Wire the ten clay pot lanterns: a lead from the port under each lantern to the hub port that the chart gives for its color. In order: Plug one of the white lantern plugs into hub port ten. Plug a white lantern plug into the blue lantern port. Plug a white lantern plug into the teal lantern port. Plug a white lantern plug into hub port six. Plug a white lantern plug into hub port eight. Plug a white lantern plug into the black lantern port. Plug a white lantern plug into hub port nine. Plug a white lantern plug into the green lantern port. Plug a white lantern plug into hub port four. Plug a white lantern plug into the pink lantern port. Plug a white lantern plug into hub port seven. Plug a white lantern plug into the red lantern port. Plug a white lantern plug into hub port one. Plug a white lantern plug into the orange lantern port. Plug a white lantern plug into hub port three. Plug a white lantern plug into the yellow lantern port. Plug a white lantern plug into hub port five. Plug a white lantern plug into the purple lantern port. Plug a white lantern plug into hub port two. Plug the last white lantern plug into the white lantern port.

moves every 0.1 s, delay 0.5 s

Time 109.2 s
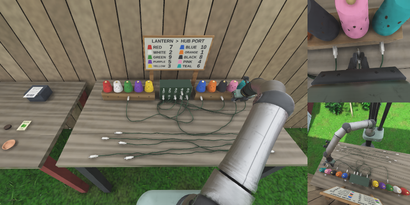C545 R644664418501591542600500499012e597577323 E500546

R500500509
R500500511
R500500511
hold
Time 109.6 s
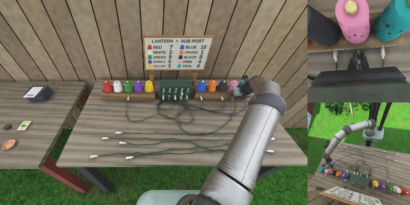C545 R644664421499591540600501500012e597582326 E500546

R500500504
R500500501
R500500499
R500500498
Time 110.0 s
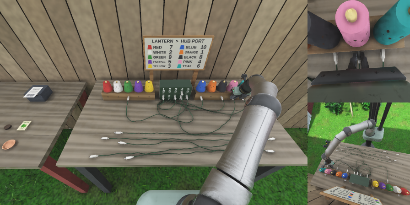C545 R644664423499592539600501500012e596585328 E500546

hold
hold
R500500498500500500511
hold
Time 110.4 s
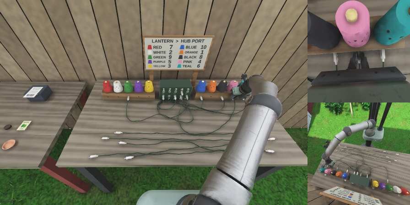C545 R644664422500591541600500500012e597583326 E500546

hold
hold
R499495496
R500486490
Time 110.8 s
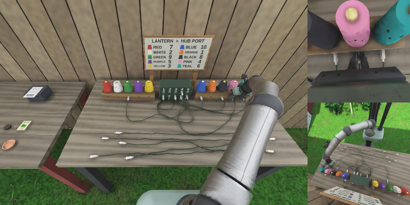C545 R644664422500591541600500500023e597582326 E500546

R501479482499504500500
R503479475498511500500
R504482472498515500500
R504486472498517500500
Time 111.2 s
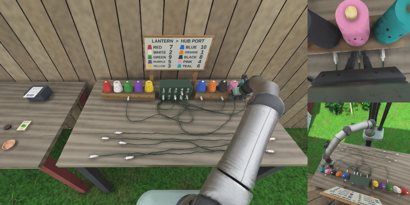C545 R644663421500591541600500500023e597581325 E500546

R504489472498518501500
R504490473498518501500
R505492473498518501500
R504494474498517500500
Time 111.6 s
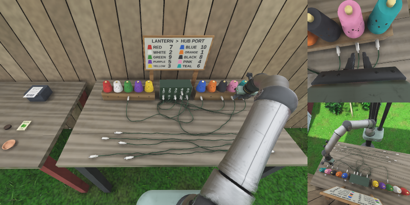C545 R645654411505592539599500486023e594567320 E500546

R504496473498517500500
R504497473498518501500
R505498473498518502500
R505499474498518501500
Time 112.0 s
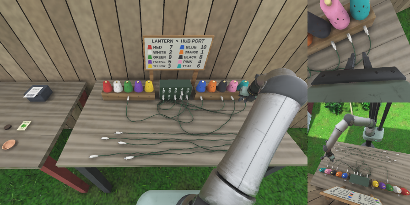C545 R647650398515593534590501457023e587556316 E500546

R504501474498518501497
R504502474498518501500
R504503473499518502500
R503505474499517502500e490497503
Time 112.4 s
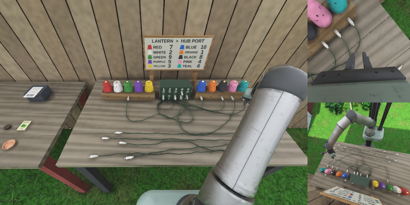C545 R648649387521594527577501437023e581550314 E500546

R504507475499517501500
R504508476498518501500
R504509474498518502500
R504511475499517502500
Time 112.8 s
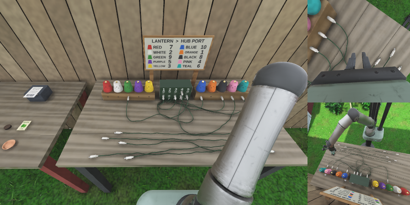C545 R650650374526595518554501416020e576547314 E500546

R504513476500518502500
R503514478500518502500
R502517482499516502500
R502519489499514501500
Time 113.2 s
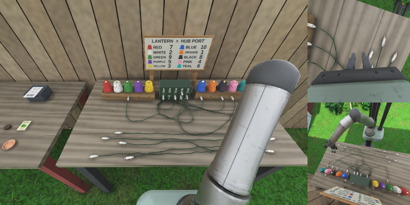C545 R652653363527596509530500404020e573547316 E500546

R501516495500510500500
hold
R500501500
hold
